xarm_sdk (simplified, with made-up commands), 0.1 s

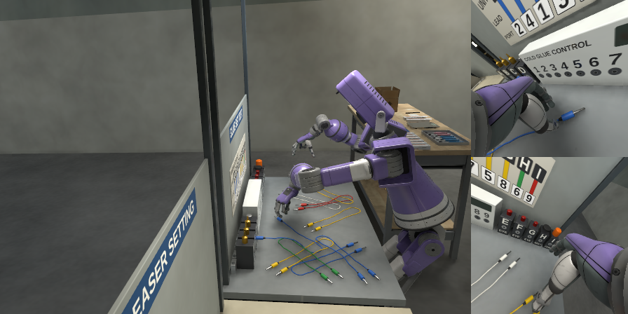R 462 -351 224, 0 0 -100, 99 -17 0, 96, tips 15 -12 123, 23 106 124, 6 106 125, -10 40 66. L 512 68 54, 5 -3 -100, -61 -79 0, 26, tips 15 -26 125, 24 -67 126, 6 -67 125, -10 -40 66. Base. Camera 231 1660 899, 29 -90 -32, -96 -29 -5
right.set_servo_cartesian([461.6, -350.9, 223.7, -179.9, -0.2, 80.1])
right.set_gripper_position(850)
right.move_thumb(15.0, -12.3, 123.0)
right.move_index(23.3, 105.5, 124.3)
right.move_middle(6.2, 106.3, 125.3)
right.move_ring(-10.1, 40.3, 66.0)
left.set_servo_cartesian([511.7, 67.9, 53.9, -179.9, -3.3, -37.7])
left.set_gripper_position(232)
left.move_thumb(15.2, -25.9, 124.7)
left.move_index(23.5, -67.1, 125.7)
left.move_middle(6.1, -67.1, 125.2)
left.move_ring(-10.0, -40.5, 65.8)
base.move(0.0, 0.0, 0.0)

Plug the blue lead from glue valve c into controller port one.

right.set_servo_cartesian([461.6, -350.9, 223.9, -179.9, -0.2, 80.1])
right.move_thumb(14.9, -12.0, 123.1)
right.move_index(23.1, 105.6, 124.3)
right.move_middle(5.9, 106.3, 125.3)
right.move_ring(-10.1, 40.4, 65.9)
left.set_servo_cartesian([513.5, 66.2, 50.0, -179.9, -3.3, -37.4])
left.set_gripper_position(234)
left.move_thumb(15.3, -26.0, 124.8)
left.move_index(23.5, -67.0, 125.8)
left.move_middle(6.1, -67.2, 125.2)
left.move_ring(-10.0, -40.5, 65.7)
base.move(0.2, 0.0, 0.0)
